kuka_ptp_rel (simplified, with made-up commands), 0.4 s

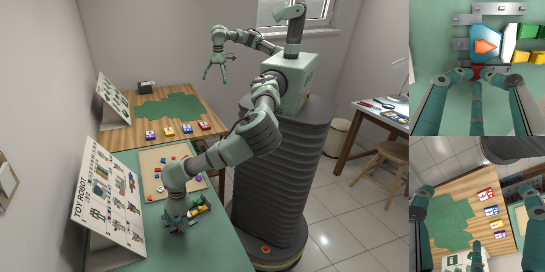R joints 102 29 -82 108 -119 124 128, 441 -101 310, 0 0 -100, 0 100 0, 142, tips 0 -82 147, 71 41 147, -71 41 147. L joints 73 113 -110 98 -104 62 -118, 142 659 42, 1 0 -100, 10 -100 0, 15, tips 0 14 146, 14 -7 147, -14 -8 146. Torso joints 394. Base. Camera -230 1049 748, 47 -70 -54, -83 -55 -1

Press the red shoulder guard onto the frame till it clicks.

L: PTP_REL {A1 -0.04, A2 -0.34, A3 0.04, A4 -0.01, A5 -0.09, A6 -0.03, A7 0.39}
L: GRIP(0.1)
L: SET_thumb({thumb_x 0.0, thumb_y -6.0, thumb_z 0.0})
L: SET_index({index_x -5.2, index_y 3.4, index_z 0.1})
L: SET_middle({middle_x 4.3, middle_y 3.3, middle_z 0.1})
